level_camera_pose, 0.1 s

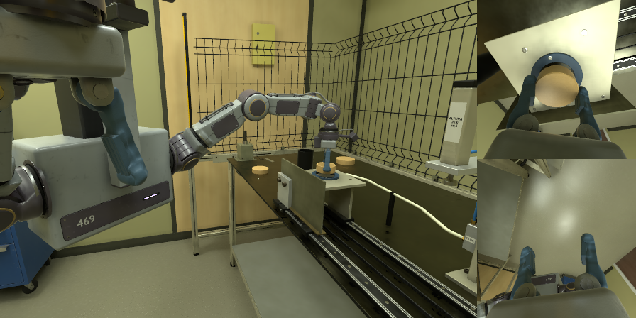R -106 52 145, 0 100 0, -58 0 -82, 72. L 301 240 847, 0 100 0, -27 0 -96, 60. Base. Camera 1294, 0 25 97, 100 1 0
R474513286500600500442500418072 L575560462500600500473500404060 B500500500

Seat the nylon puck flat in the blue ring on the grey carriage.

L575561462500600500473500404051
